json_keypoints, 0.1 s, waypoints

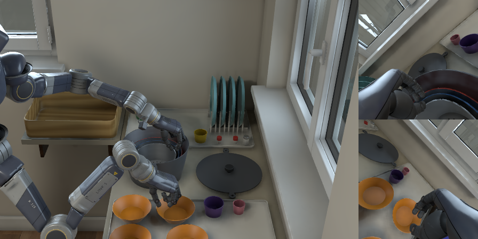R 573 -200 191, -1 0 -100, 99 17 -1, 18, tips 15 31 125, 23 63 126, 7 63 126, -10 41 66, -21 39 60. L 637 191 129, 16 2 -99, -98 10 -15, 5, tips 15 -37 124, 24 -56 126, 6 -57 125, -10 -40 65, -21 -39 58. Base. Camera 503 -1396 1206, 8 85 -51, 100 -9 1
{"right": {"points": [573.9, -200.5, 310.8, 554.5, -203.6, 191.0, 591.5, -197.3, 190.7], "thumb": [14.7, 30.5, 124.6], "index": [23.5, 63.3, 125.9], "middle": [6.5, 63.0, 125.7], "ring": [-9.5, 40.7, 66.3], "little": [-21.3, 39.1, 59.8]}, "left": {"points": [618.4, 188.7, 247.5, 625.0, 192.4, 127.1, 649.3, 190.0, 130.9], "thumb": [15.0, -36.8, 124.5], "index": [23.5, -56.4, 125.6], "middle": [6.1, -56.8, 125.2], "ring": [-9.9, -40.0, 64.6], "little": [-21.3, -38.8, 58.1]}, "base": [0.0, 0.0, 0.000]}

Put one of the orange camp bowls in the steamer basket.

{"right": {"points": [574.0, -200.0, 311.2, 555.1, -203.2, 191.3, 591.3, -197.1, 191.0], "thumb": [14.8, 30.5, 124.8], "index": [23.5, 63.4, 125.9], "ring": [-9.5, 40.7, 65.8], "little": [-20.9, 39.1, 59.5]}, "left": {"points": [591.9, 193.0, 291.2, 597.6, 197.5, 170.8, 621.8, 195.1, 174.4], "thumb": [15.2, -36.9, 124.5], "middle": [6.8, -56.5, 125.8], "ring": [-9.9, -39.9, 65.9], "little": [-21.5, -39.5, 58.7]}}
